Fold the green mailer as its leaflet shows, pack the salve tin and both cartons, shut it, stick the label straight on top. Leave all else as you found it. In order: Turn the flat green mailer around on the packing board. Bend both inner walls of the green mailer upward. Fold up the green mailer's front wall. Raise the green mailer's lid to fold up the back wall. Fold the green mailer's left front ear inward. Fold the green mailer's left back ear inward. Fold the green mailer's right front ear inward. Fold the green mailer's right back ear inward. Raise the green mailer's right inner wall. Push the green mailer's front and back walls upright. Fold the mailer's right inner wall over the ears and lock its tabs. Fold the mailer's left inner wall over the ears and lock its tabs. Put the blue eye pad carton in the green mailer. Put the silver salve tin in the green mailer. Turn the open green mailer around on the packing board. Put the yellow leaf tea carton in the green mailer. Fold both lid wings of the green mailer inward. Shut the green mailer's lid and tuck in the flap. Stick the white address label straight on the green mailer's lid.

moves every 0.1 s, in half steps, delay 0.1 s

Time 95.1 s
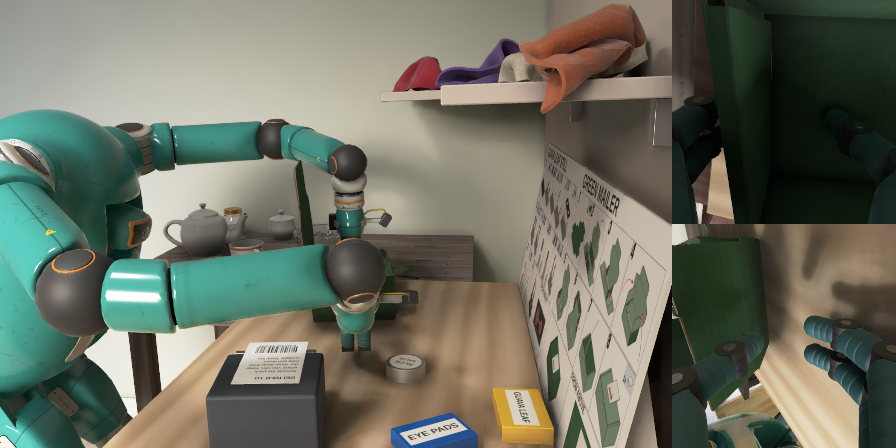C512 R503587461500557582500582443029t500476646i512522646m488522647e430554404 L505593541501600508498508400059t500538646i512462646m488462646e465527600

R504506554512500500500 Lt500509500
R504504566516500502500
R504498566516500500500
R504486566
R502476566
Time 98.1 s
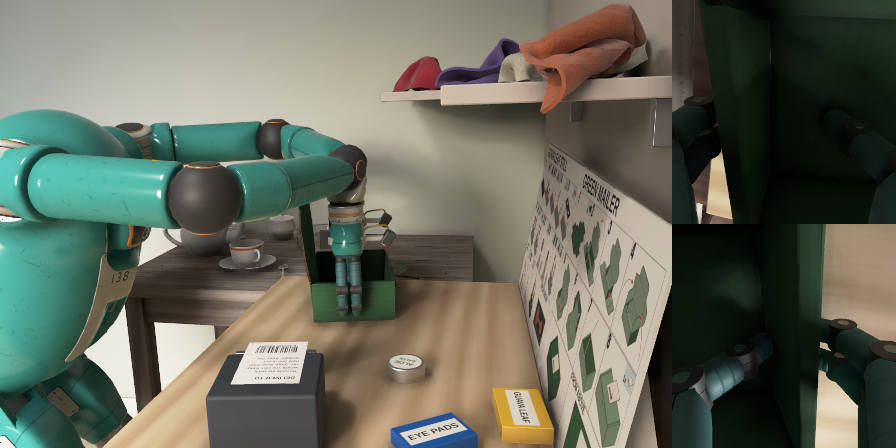C512 R502594495500600497500497400014t500487642i512519645m488519645e458535438 L505593541501600508498508400058t500538645i512462646m488462646e465527600

R502498500t500515492i500478491m500478491
Rt500516492i500478491
R502500502
hold
hold
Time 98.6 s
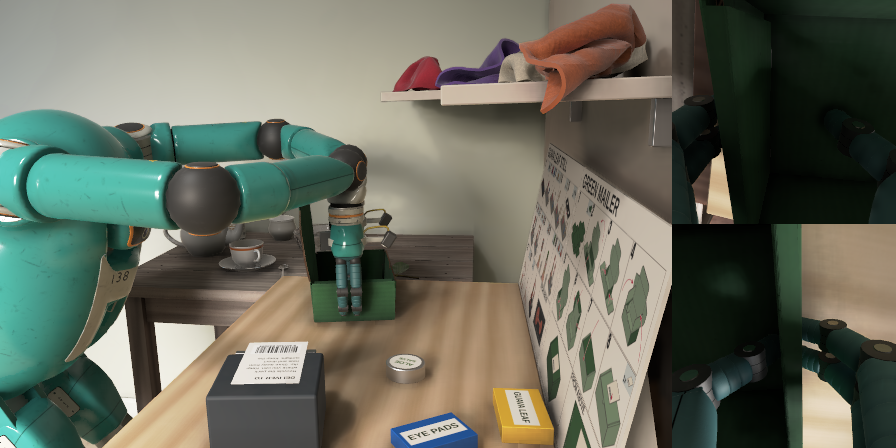C512 R502594494500600496500496400003t500492641i512513644m488513644e457535437 L505593541501600508498508400059t500538645i512462646m488462646e465527600

Rt500515492i500481491m500481491 L500484502
Rt500512495i500483493m500484493 L501446504
Rt500509496i500486494m500486494 L503408504t500500499
Rt500508497i500487495m500488495 L506396501t500494499
Rt500507497i500489495m500489496 L528412484496496499500t500493499
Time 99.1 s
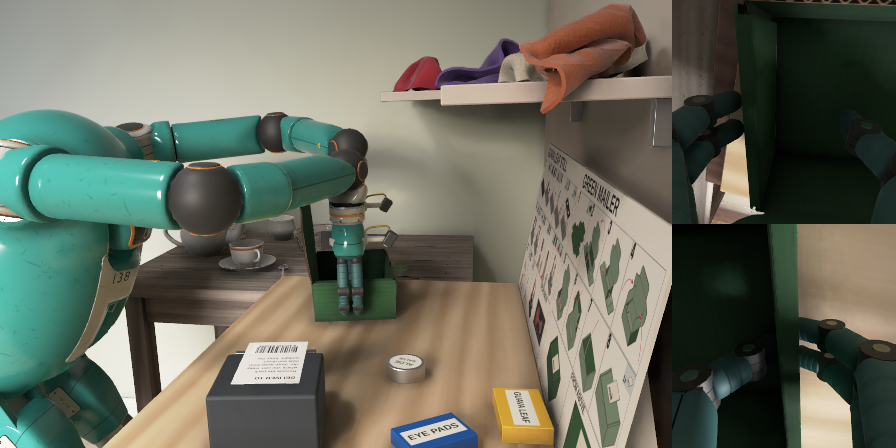C512 R503594495500600497500497400003t500491642i512512645m488512644e457535437 L505582542500600510499510401067t500547646i512462646m488462646e465522600

R500502498t500507497i500490495m500490496 L549434464486488498500t500502500i500492500m500492500
Rt500509497i500488496m500488496 L551458450461472494500t500510500i500487500m500487500
Rm500489496 L544472445438458489500i500488500m500488500
Rt500509497i500489496 L539480448430450490500t500507500
Rt500510496i500488495 L539484450429448498500
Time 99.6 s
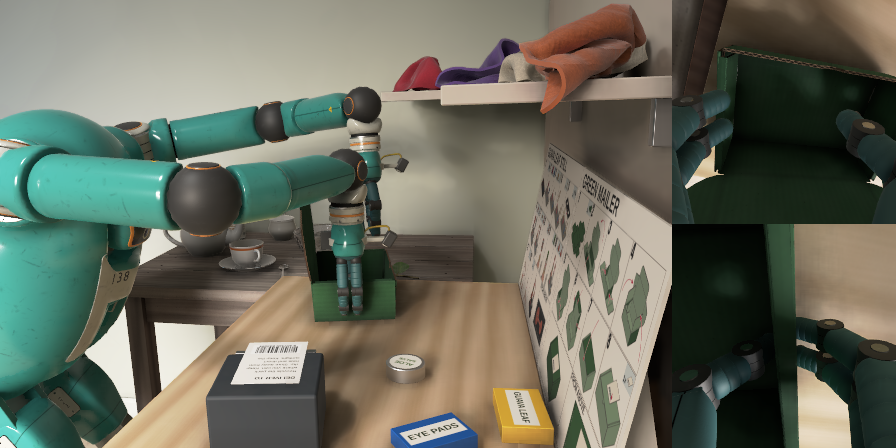C512 R503594494500600497500497400004t500490643i512511645m488511645e457535437 L516565531506598483518482403080t500549646i512452647m488452647e465518598

Rm500489495 L544490453435450522500
L548498456440456545500
L546506457441460553500
L538514454449464548500
L514516433468478529500
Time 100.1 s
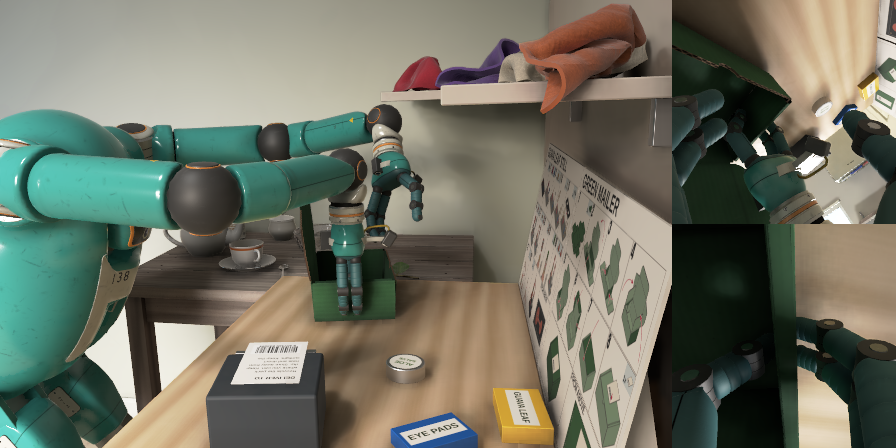C512 R503594494500600497500497400004t500490643i512511645m488511645e457535437 L526562518504578437560448439086t500552646i512449647m488449647e466531599

L490514408
L482514406
L484520421
Rt500509497 L490526449500500500500
L494532473
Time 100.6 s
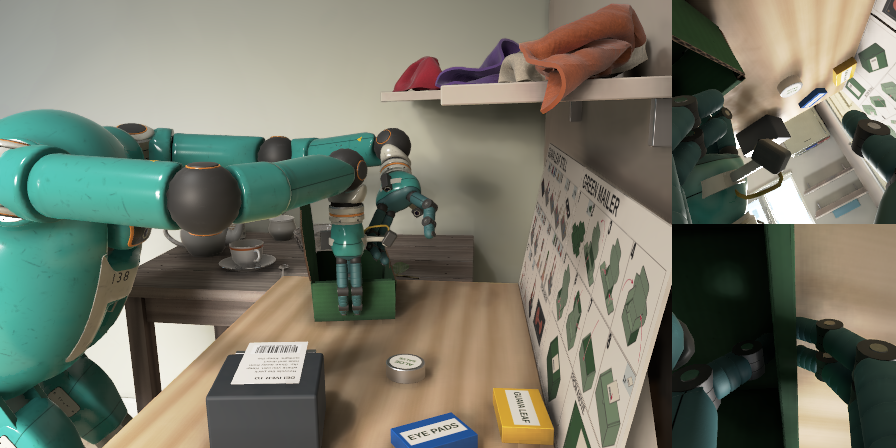C512 R503594494500600497500497400004t500490643i512511645m488511645e457535437 L527566496500564423577451459086t500552646i512449647m488449647e467537585

R500504500 L499532490
L498530500
R500506500 L499528504
L499530506
R500508500 L501534508
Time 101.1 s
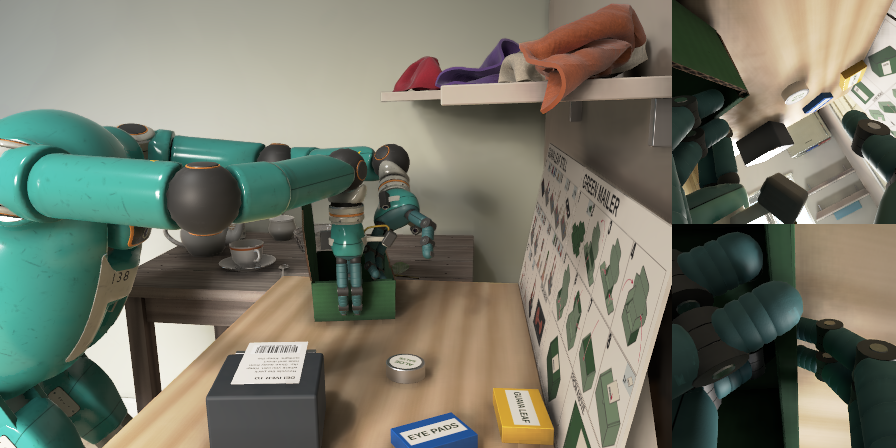C512 R503594494500600497500497400004t500490643i512511645m488511645e457535437 L525573492499564423577451459084t500552646i512449647m488452646e466540583

L505538507m500494501
L507536509m500490501
L509536509m500488502
Lm500485502
L511536506m500483501
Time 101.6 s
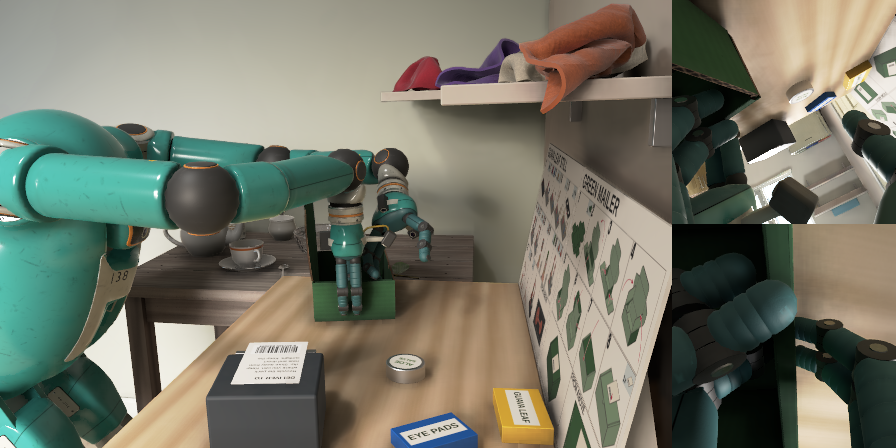C512 R503594494501600497500497400004t500490644i512511645m488511645e457535437 L524574493498563422578452459081t500552646i512449647m488458645e466542584

Lm500481501
Lm500479501
Lm500477500
Lm500476500
Lm500474499
Lm500472498
Lm500471498
Lm500470497
Lm500469496
L507520505m500468496
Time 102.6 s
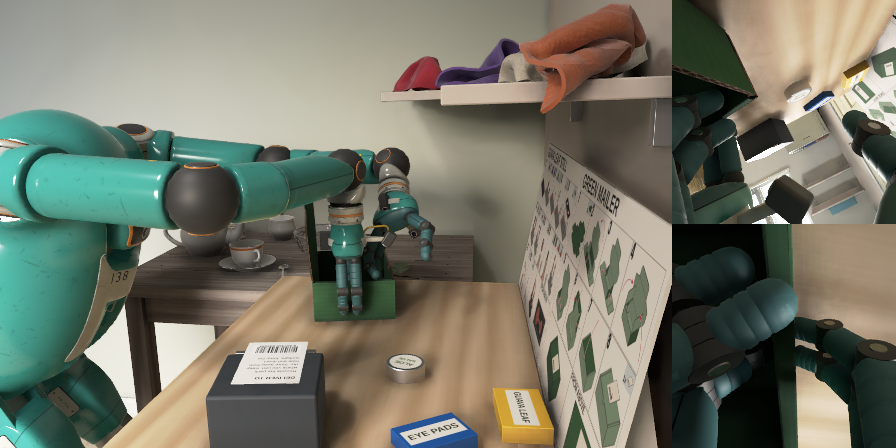C512 R503594494501600497500497400004t500490644i512511645m488511645e457535437 L525574493498563422578453460082t500552646i512449647m488456647e466542583

L509488503m500466495
Rt500505499i500494498m500494498 L503462518510506484500m500466494
Rt500500501i500500501m500500501 L492452544516516473500
R500504500t500499500i500502500m500502500 L485452563525526462500m500512501
Rt500497500i500503500m500503500 L476470570535532452500m500523504
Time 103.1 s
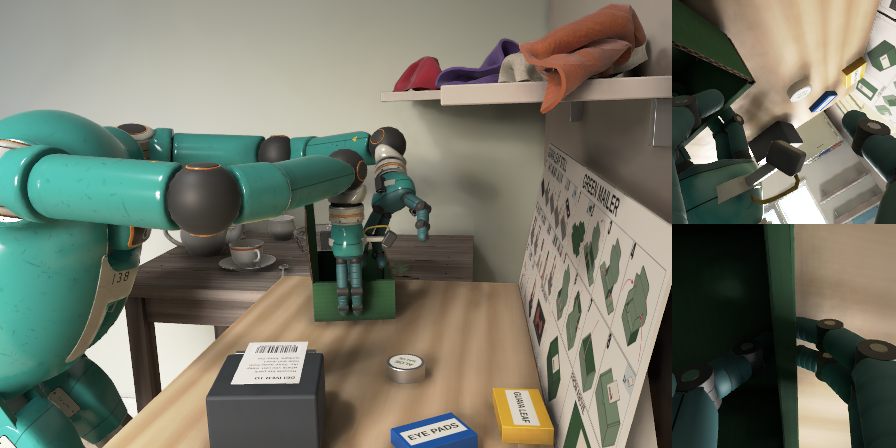C512 R503594494500600497500497400006t500489645i512512646m488512645e457535437 L524566499502570428568447450099t500552646i512449647m488423642e467536588

R502490500t500500499i500500499m500500499 L470482571539536448500m500523504
R506462499t500499500i500501500m500501500 L468490573539536450500e484450569
R514432498500500498500t500489501i500510501m500510501 L474490569531528461500
R518412495499498496500t500476501i500519501m500520502 L485490559515514482500
R520420473501496492500t500472501i500526501m500527502 L491490560503510493500
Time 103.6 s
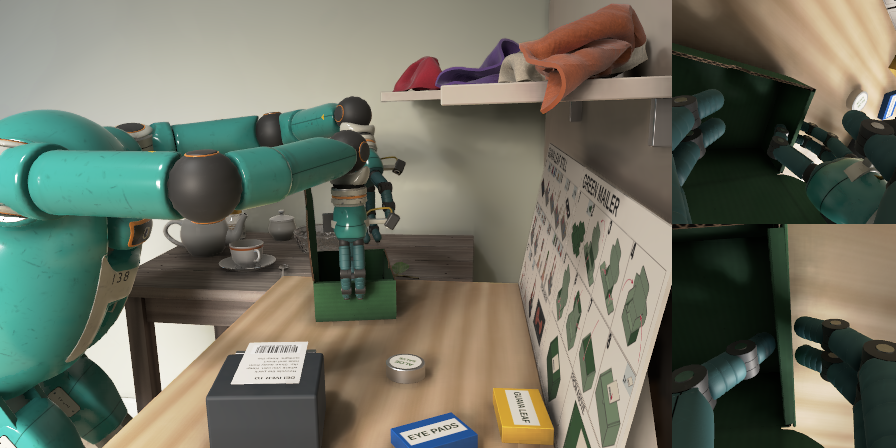C512 R505584494501600497500497400019t500482645i512518646m488518646e458531438 L518562519518585451526448419086t500552646i512449647m488448647e463523606

R524450434502494486500t500478500i500522500m500522500 L493486572497514492500
R524480405501492482500 L494482582491530479500t500495500i500509500m500508500
R521496396501492480500 L493482586484552462500t500491500i500512500m500511500
R517508394501492480500i500503500e449496415 L493482590476552463500i500512500m500511500
R514512393501492478500m500501500 L493482590471534482500t500492500i500512500m500511500
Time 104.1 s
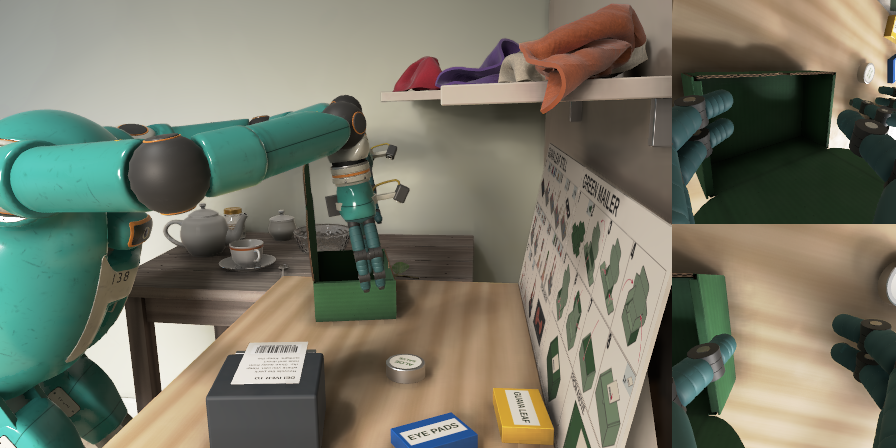C512 R511574473516599499506498400070t500456645i512543646m488543646e451525424 L516557540519577438491439421072t500546646i512458647m488456647e454526626

R512512391501492478500 L495484588468508513500t500494500i500512500m500512500
R512512389501492480500 L495482586462482546500t500494500i500506500m500512500
R510514389501492480500 L495484586459466565500t500489500i500505500m500505500
R510512391501492480500 L495486588460460571500t500496500i500501500
R510512393501494480500 L494486582460460571500t500495499i500506499m500504499e461504534
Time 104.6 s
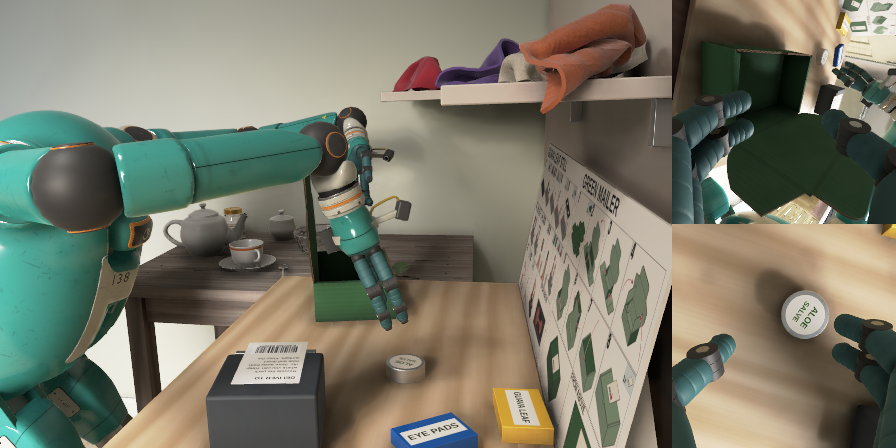C512 R514577443536593502513497401071t500455645i512544647m488544646e433525403 L514551564508554416519417448048t500535646i512469647m488470647e442533641

R512512393501494480500 L492486570460462571500t500497500i500502500m500503500
R512512391501490482500 L494492555462464568500t500495499i500503499m500504499
R512512389502488488500 L494496541465466564500t500488497i500507498m500508498
R512512393503484495500 L496498525475474546500t500498500i500501500m500501500
R513512399502480502500 L498498510487488520500i500498501m500498501
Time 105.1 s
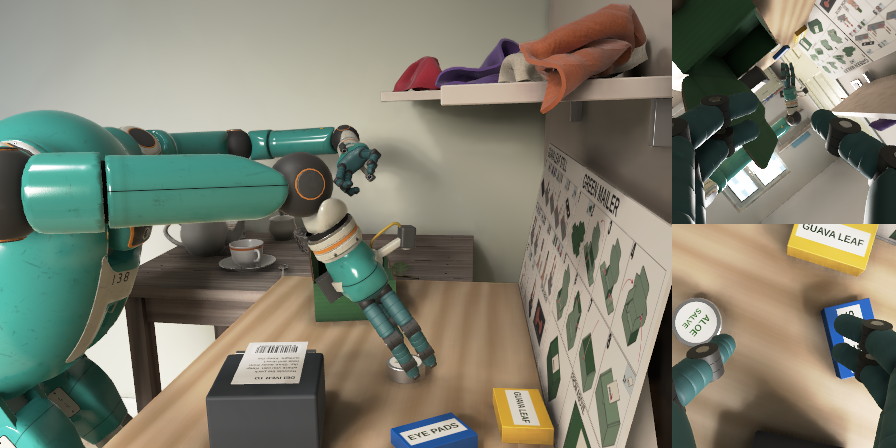C512 R518580417548587507521496402071t500455645i512544647m488544646e418525392 L513548579512530405575435489037t500528644i512474646m488474646e432534649

R513510413503480504500 L500500502497498505500
R510508432503480506500
R506506457503482504500
R501502482
hold
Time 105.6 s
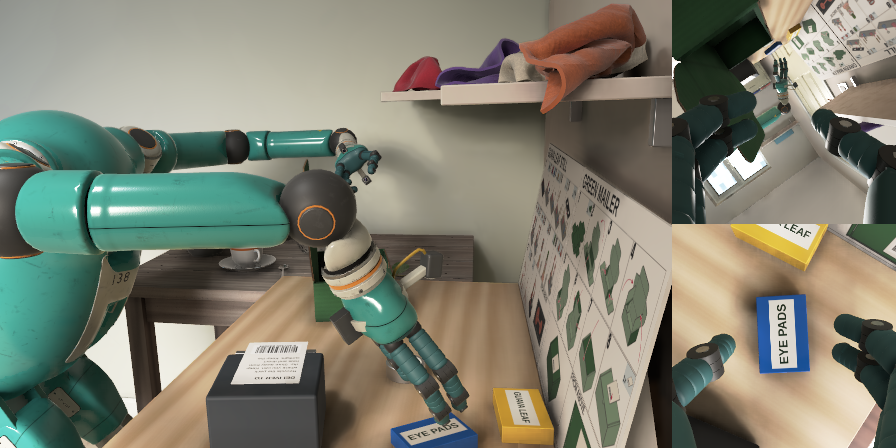C512 R520582396544588519538500408071t500455645i512544647m488544646e421529394 L513548580514526404581442496039t500529645i512472647m488473647e431534650

hold
hold
hold
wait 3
R505520505496500511500
R509538509493500519500
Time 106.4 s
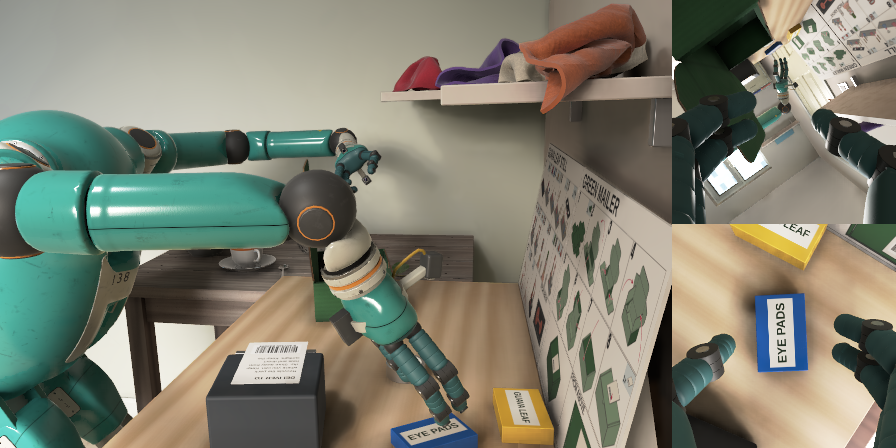C512 R520582396544588518538500408071t500455645i512544647m488544646e421529394 L512548580514526404581442496039t500529645i512472647m488473647e431535650

R512548510493500519500 L502502500
R509548507492500517500
R505542503
R500532502
R498518498
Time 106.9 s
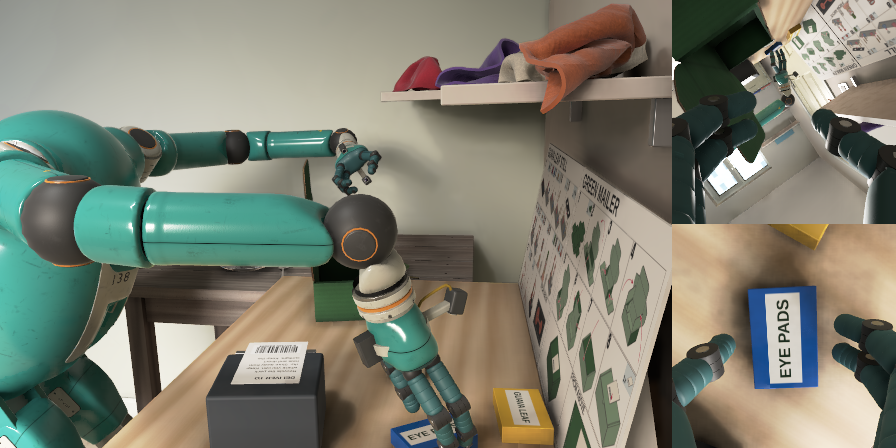C512 R522593397530594513539500408071t500455645i512544647m488544646e431534401 L513548580514526404581442496040t500529645i512472647m488473647e431535650

R500506500
hold
hold
Rt500509500i500492500m500491500
Rt500512500i500488500m500488500
Rt500512500i500488500m500488500
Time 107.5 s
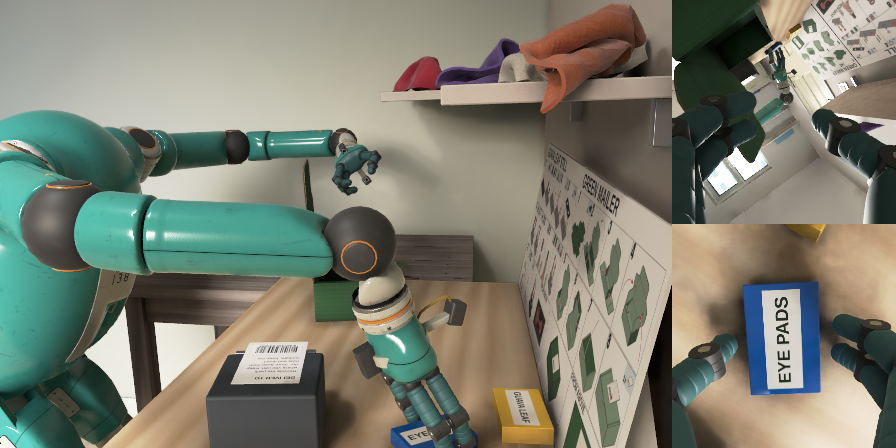C512 R522595397530594512538500408064t500459645i512540647m488541646e431535401 L513548580514526404581442496040t500529645i512472647m488473647e431535650

Rt500512500i500488500m500488500
Rt500501500i500499500m500499500
Rt500504499i500497499m500498500
Rt500508498i500494498m500495499
Rt500510498i500493498m500494499
Rt500510498i500491499m500492499
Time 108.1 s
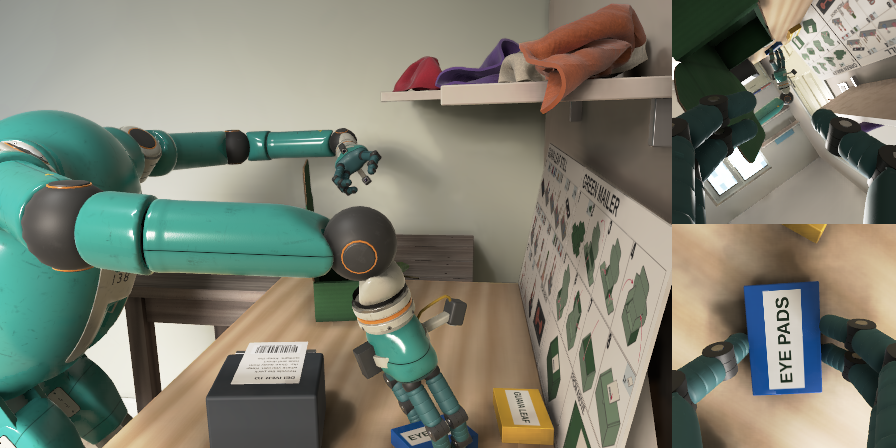C512 R522595397530594513539500408048t500467645i512533647m488533646e431535401 L513548580514526404581442496040t500529645i512472647m488473647e431535650

Rt500510498
hold
hold
R500474502e502480500
R498448510
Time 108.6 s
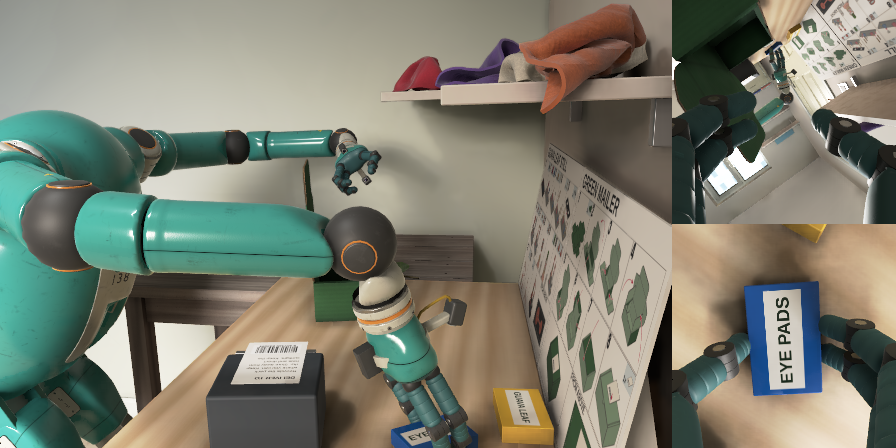C512 R522595397530594513539500408047t500468645i512532647m488533646e431535401 L513548580514526404581442496040t500529645i512472647m488473647e431535650

R495438535497494496500
R490450566497486494500
R487462589497478490500
R485478601496472486500
R483486606498470486500
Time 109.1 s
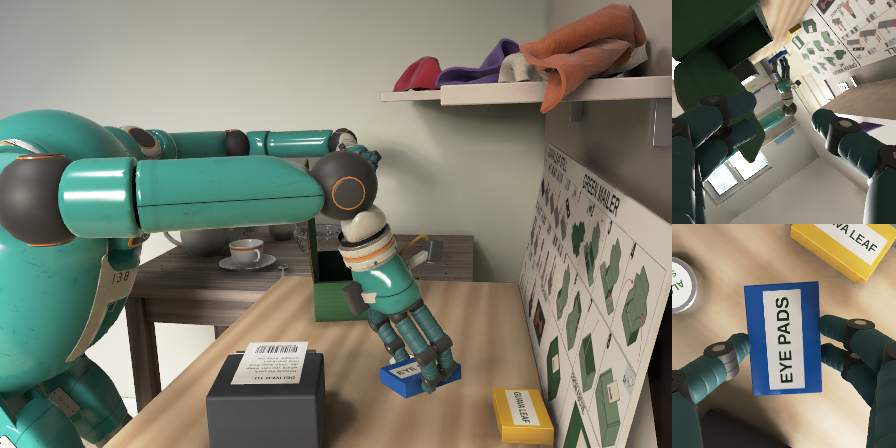C512 R520582413534593514550495413046t500468645i512532647m488532646e426527398 L513548580514526404581442496040t500529645i512472647m488473647e431534650

R484484608498470486500
R483484606496470486500
R483486606496472486500
R485486605498470484500
R485486605498470486500e518498511
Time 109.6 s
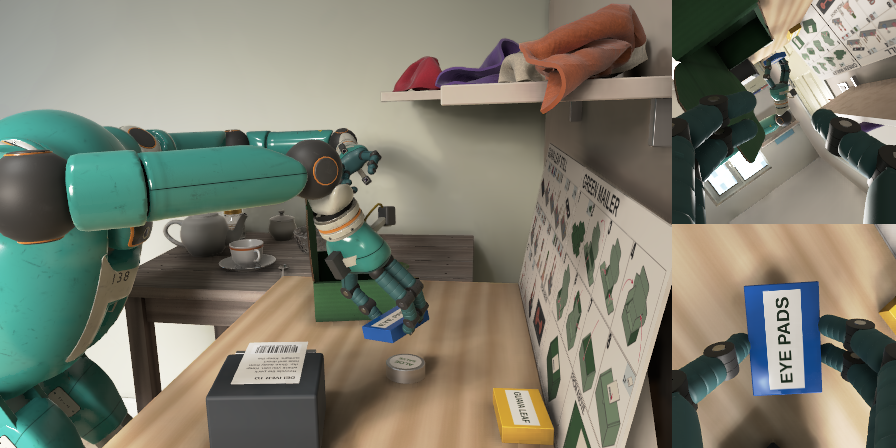C512 R515578443541589521570484430046t500468645i512532647m488532646e425526396 L513548580514526404581442496040t500529645i512472647m488473647e431534650

R486484607497470490500
R484486608495470495500
R485484605496470503500
R489486605498470510500
R492490606496470515500
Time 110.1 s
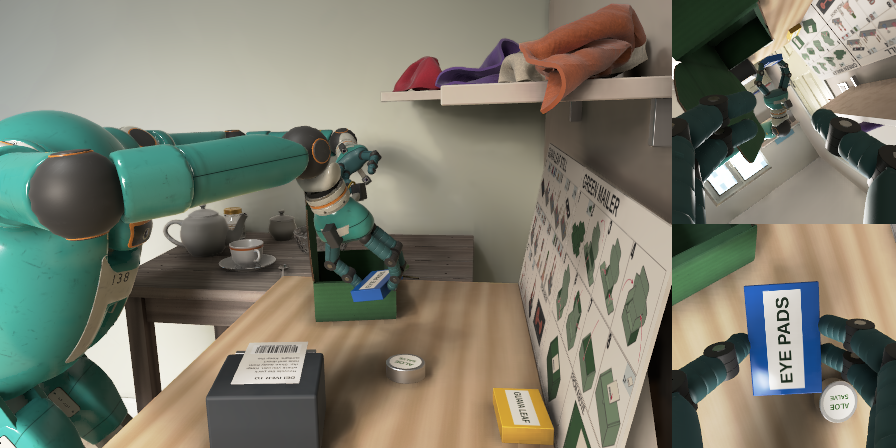C512 R512574469540587529584478451046t500468645i512532647m488532646e433527402 L513548580514526404581442496040t500529645i512472647m488473647e431535650

R492494608496470515500
R492496608496472515500
R492498608496472515500e559496586
R492500608496470515500
R494500608496470513500
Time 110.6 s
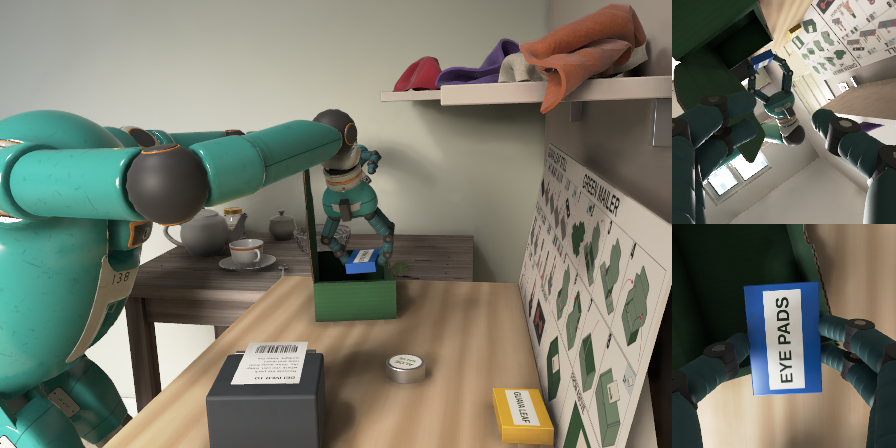C512 R509573498518592534597489477046t500468645i512532647m488532646e450528423 L513548580514526404581442496040t500529645i512472647m488473647e431535650

R494504608496472513500
R494506606496476511500
R491530588497486507500
R489556564
R491572534
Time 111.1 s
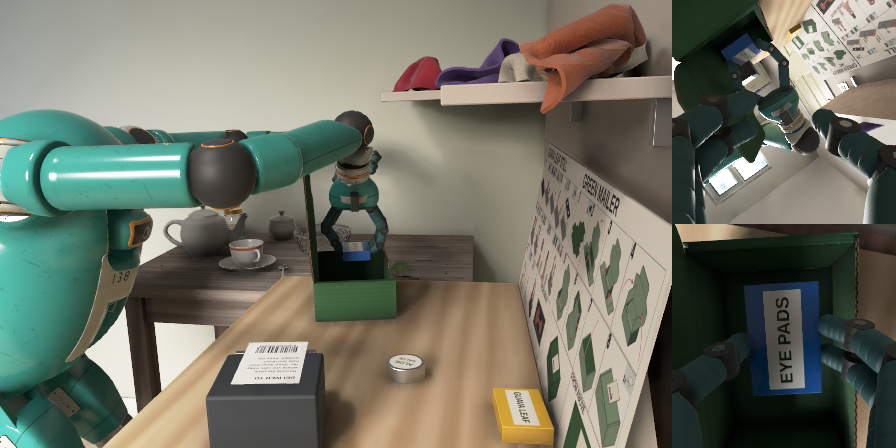C512 R507576527500595532600500500046t500468645i512532647m488532646e461529449 L513548580514526404581442496040t500529645i512472647m488473647e431534650

R496570511
R496556499
R498540498
R500530500
R500524500t500507499i500494499m500495500
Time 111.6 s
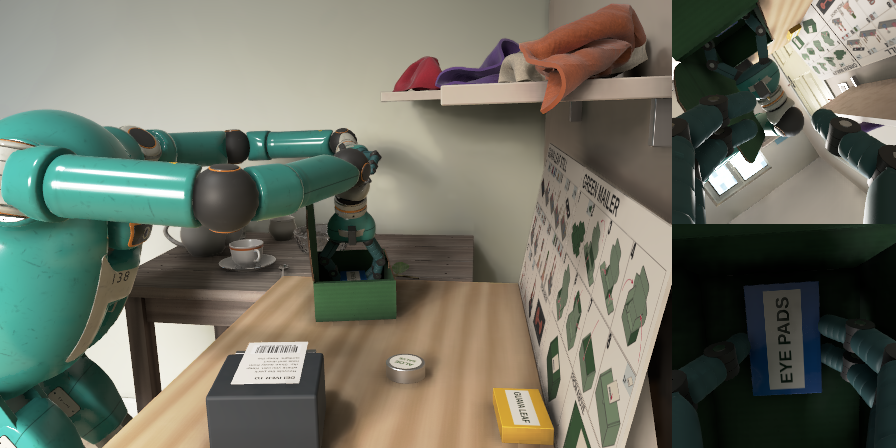C512 R505593531500595532600500500046t500468645i512532647m488532646e461537452 L513548580514526404581442496040t500529645i512472647m488473647e431534650

Rt500503500i500498500m500498500
R500502500t500499500i500501500m500501500
Rt500498500i500502500m500502500
Rt500497500i500503500m500503500
Rt500496500i500504500m500504500
Rm500505500
hold
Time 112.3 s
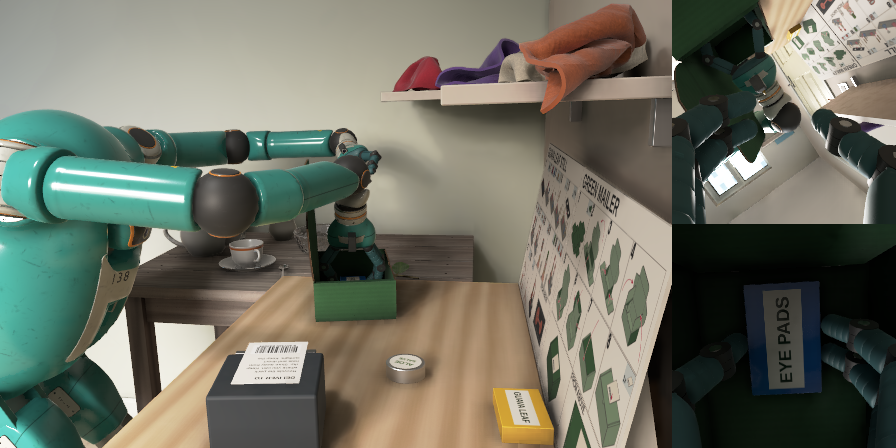C512 R505595531500595532600500500053t500464646i512535647m488535646e461539452 L513548580514526404581442496040t500529645i512472647m488473647e431534650

Rm500504500
hold
Rm500503500
hold
R500498500
hold
Rm500498500
Rt500499500m500497500
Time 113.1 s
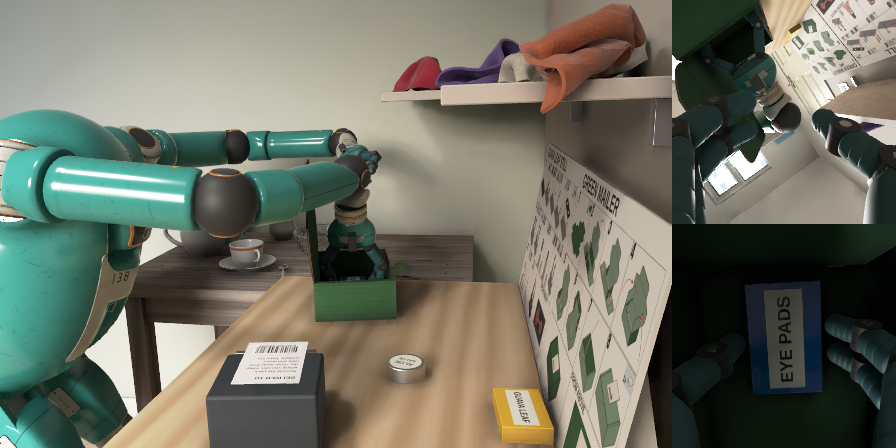C512 R505595531500595532600500500058t500463646i512537647m488540646e461539452 L513548580514526404581442496040t500529645i512472647m488473647e431534650

hold
R500498500
R500482500
R500464500t500496500i500504500m500503500
R502450500t500492500i500508500m500507500
R504444497
R506430485502504500500m500505500
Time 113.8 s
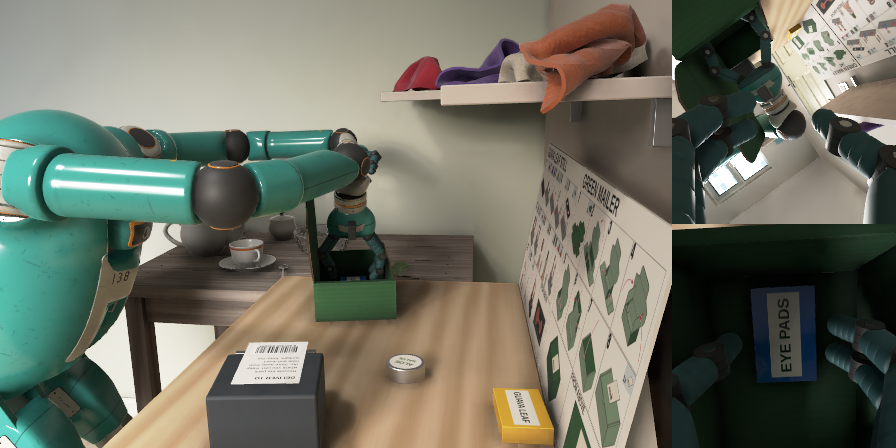C512 R505588531500595532600500500064t500459646i512540647m488540646e461535452 L513548580514526404581442496040t500529645i512472647m488473647e431534650

R509426464503512495500
R510448432504528489500
R506480402508542483500
R504496390511548480500
R504496390511548480500
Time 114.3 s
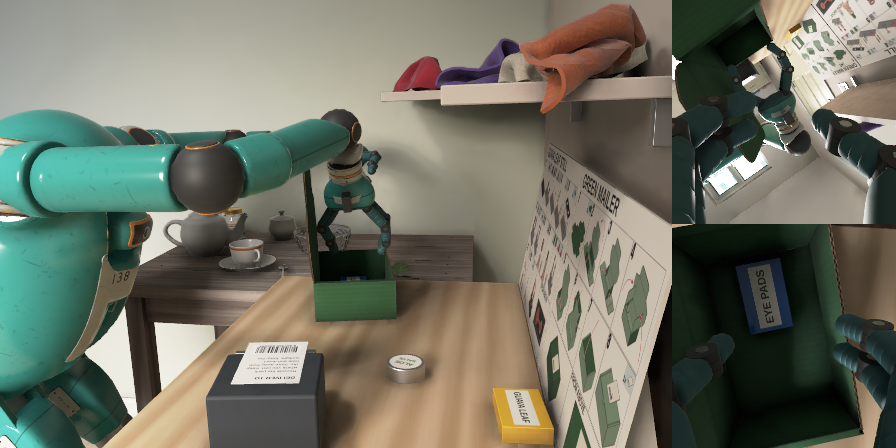C512 R508574517515593534598492480073t500454646i512545647m488545646e457529436 L513548580514526404581442496040t500529645i512472647m488473647e431534650

R506496392509548480500e438490398
R506496392509548480500e434488409
R506500390510548482500e434494421
R508502392510548486500e435496433
R513514395510550499500e450498453
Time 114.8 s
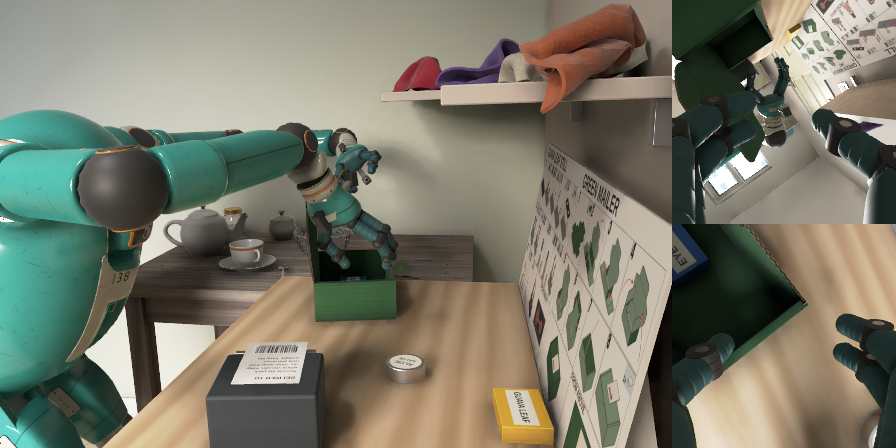C512 R510572487547583529576479438073t500454646i512545647m488545646e440527409 L513548580514526404581442496040t500529645i512472647m488473647e431534650

R517516396509550509500e465494471
R519524396510550515500
R521524396510550515500
R518528402511550517500
R517524411509550517500
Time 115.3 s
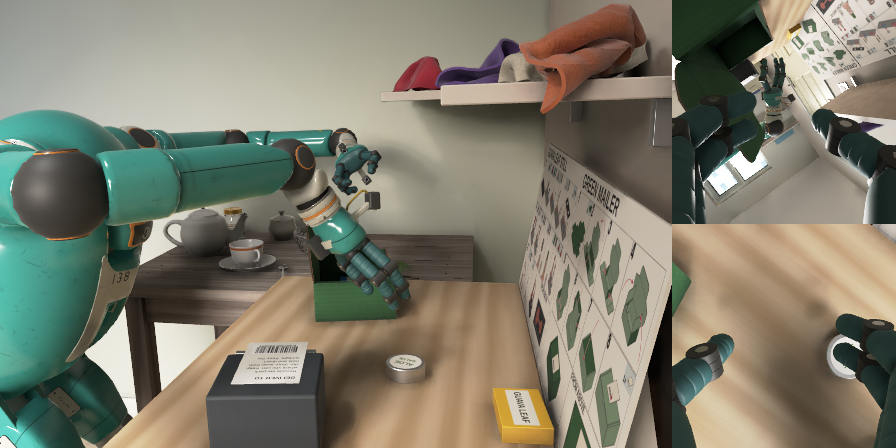C512 R514578458551585513540490409073t500454646i512545647m488545646e429527400 L513548580514526404581442496040t500529645i512472647m488473647e431534650

R515518427509550517500
R512512446508546515500
R506506471505530507500
hold
hold
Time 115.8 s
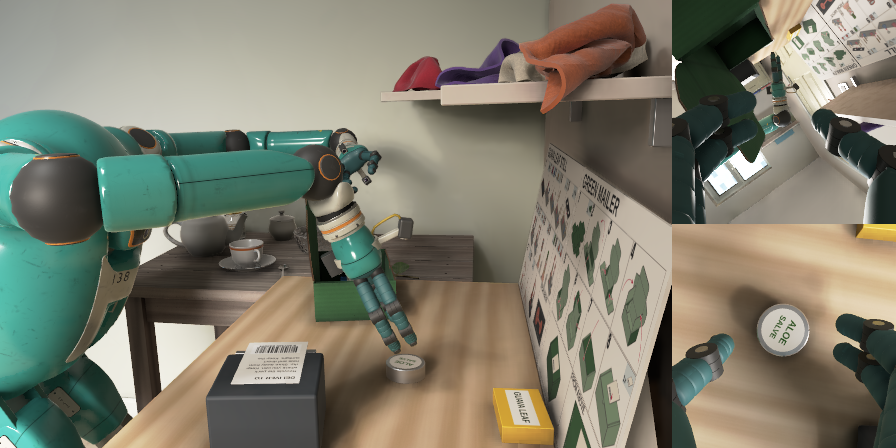C512 R517582440542591500500500400073t500454646i512545647m488545646e430528400 L513548580514526404581442496040t500529645i512472647m488473647e431534650

hold
R509518503500500510500
R513538504501500520500
R513548504501498522500
R508546501501498518500
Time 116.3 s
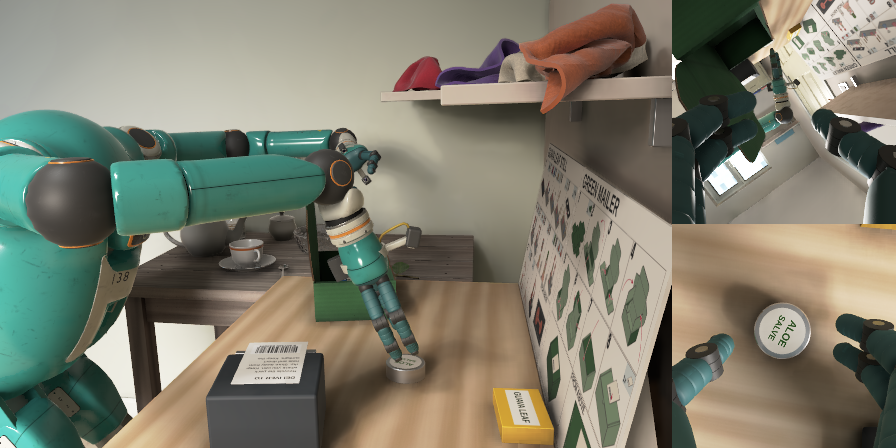C512 R518586440536593500500500400073t500454646i512545647m488545646e433530403 L512548580514526404581442496040t500529645i512472647m488473647e431534650

R504540499499500510500
R500532500
R500516500
R500504500
hold
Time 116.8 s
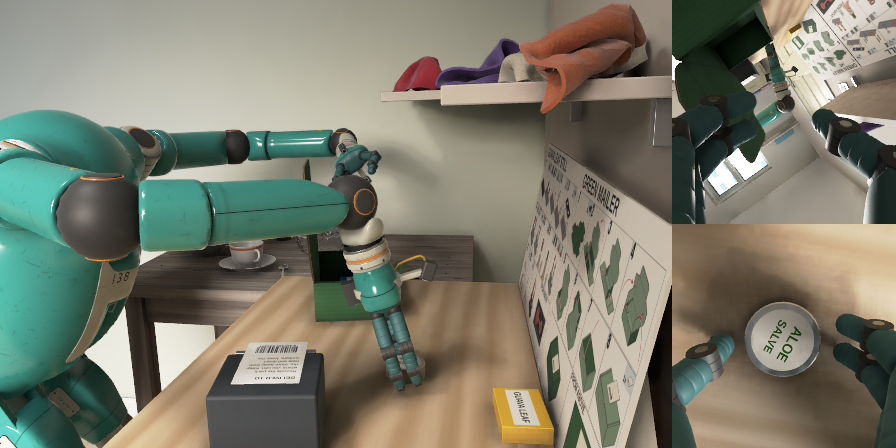C512 R519595440527596500500500400073t500454646i512545647m488545646e437534406 L513548580514526404581442496040t500529645i512472647m488473647e431534650

R500500500
Rt500504500i500496500m500495500
Rt500512500i500488500m500488500
Rm500488500
Rt500512500i500488500m500488500
Rt500501500i500499500m500499500
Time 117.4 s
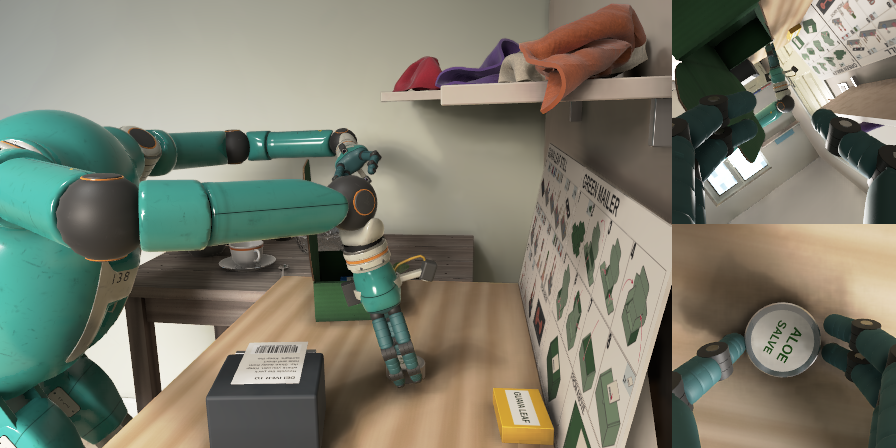C512 R519595440528596500500500400055t500463646i512536647m488536646e437534406 L513548580514526404581442496040t500529645i512472647m488473647e431534650

Rt500505499i500496499m500497500
Rt500508498i500494498m500495499
Rt500511498i500492498m500492499
Rt500509498
Rt500510498i500491499m500492499
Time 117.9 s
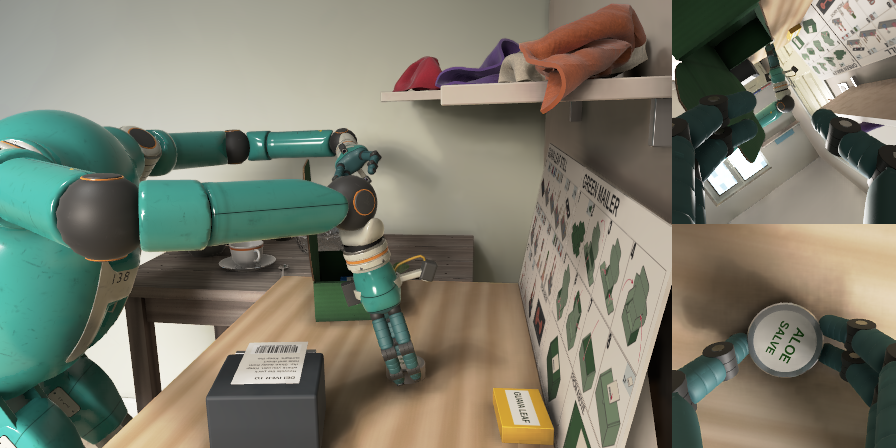C512 R519595440528596500500500400046t500468645i512532646m488531646e437534406 L513548580514526404581442496040t500529645i512472647m488473647e431535650

hold
hold
R500474502500498500500
R497448509498492498500
R491436532494472489500
R485440559493452483500e486470488
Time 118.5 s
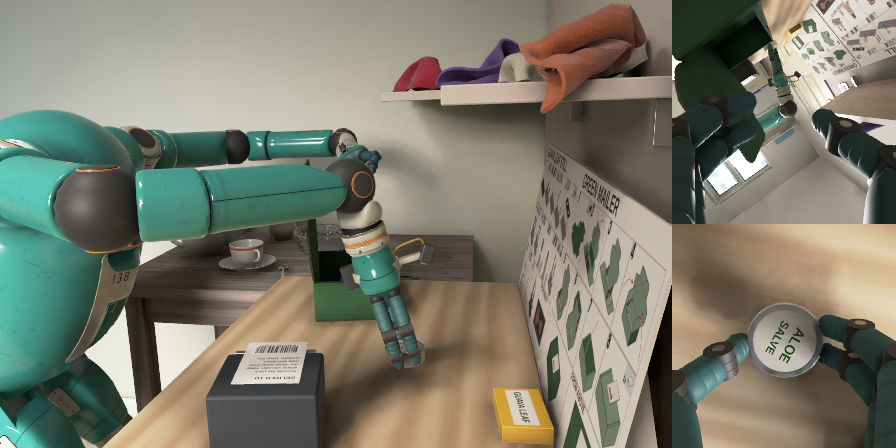C512 R519588442529596501505499400046t500468645i512532647m488531647e437531406 L513548580514526404581442496040t500529645i512472647m488473647e431534650

R480452580491442479500
R476466595491440479500
R474474599491440479500
R476472599491440479500
R478474598493440491500
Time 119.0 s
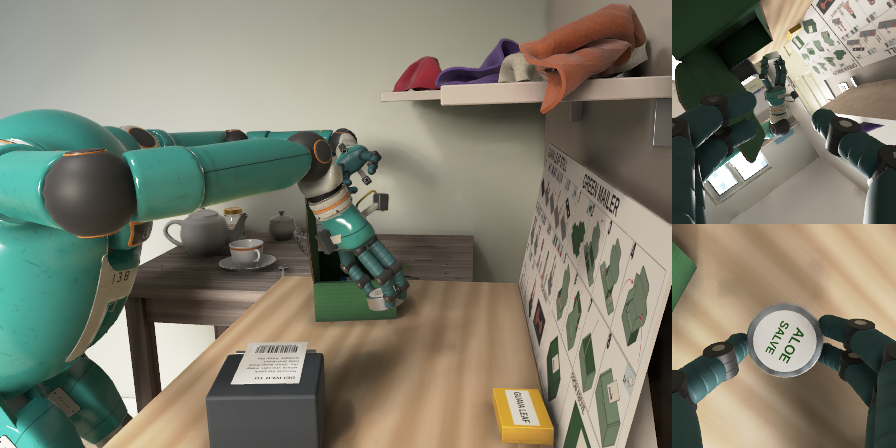C512 R513577466544589513555485418046t500468645i512532647m488531647e435527405 L513548580514526404581442496040t500529645i512472647m488473647e431534650

R483476600494440503500
R487484601494440513500
R489494603493440519500
R489498605491438522500
R489506603491440522500
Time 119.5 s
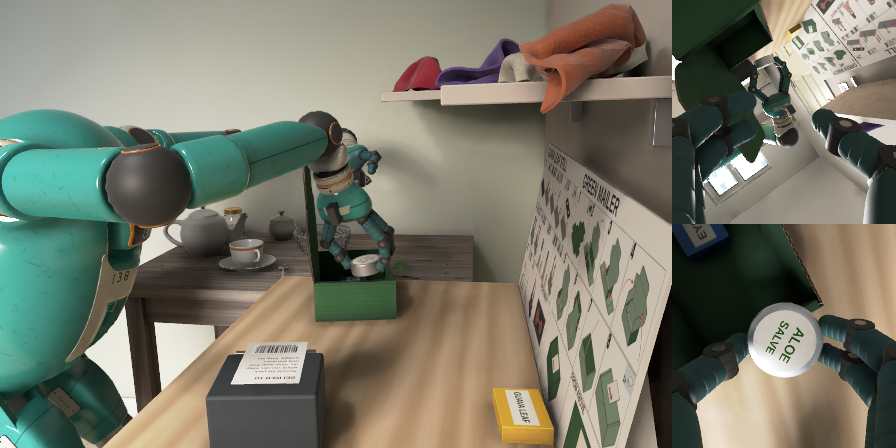C512 R509573494524593528592488462046t500468645i512532647m488531647e447527417 L513548580514526404581442496040t500529645i512472647m488473647e431534650

R490534582493446519500
R490564556494456515500
R492574526495474509500
R495568507
R498554498
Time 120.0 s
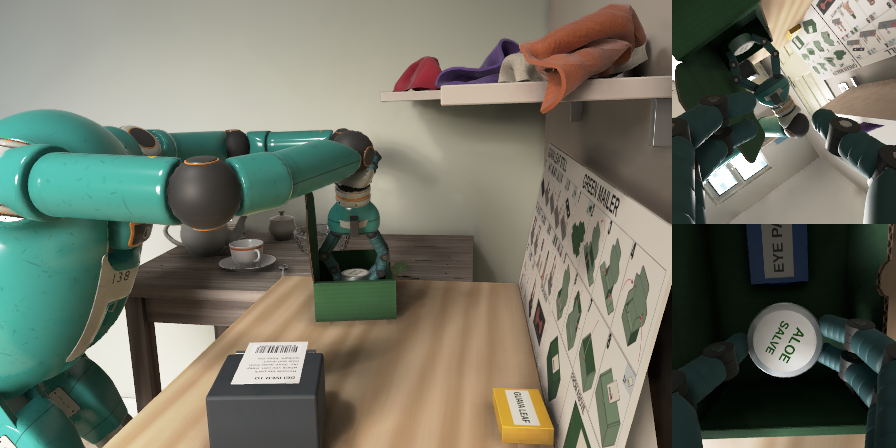C512 R506586510499596527600501500046t500468645i512532647m488531647e457533437 L513548580514526404581442496040t500529645i512472647m488473647e431534650

R498538498
R500524500
R500520500t500508499i500494499m500494499e500502498
Rt500503500i500498500m500498500
Rt500499500i500501500m500501500
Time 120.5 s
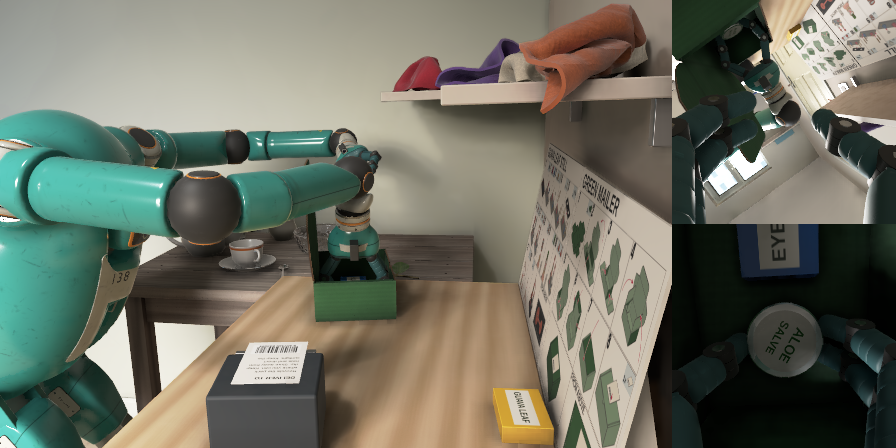C512 R505594510500596527600500500046t500468645i512532647m488531647e457538437 L513548580514526404581442496040t500529645i512472647m488473647e431534650

Rt500498500i500502500m500502500
Rt500497500i500503500m500503500
Rt500496500i500504500m500504500
Rt500495500i500505500m500506500
hold
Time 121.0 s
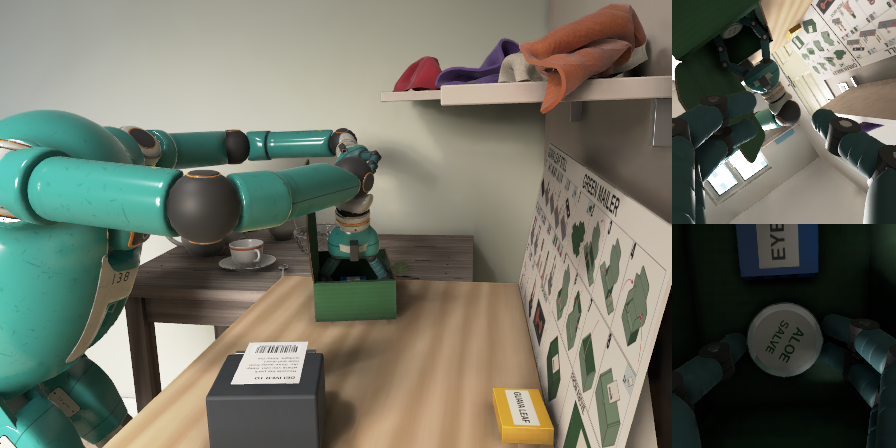C512 R505595510500596527600500500053t500464646i512535647m488534647e457537437 L513548580514526404581442496040t500529645i512472647m488473647e431534650

Ri500502500m500503500
hold
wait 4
R500482500
R500464500
R500448500
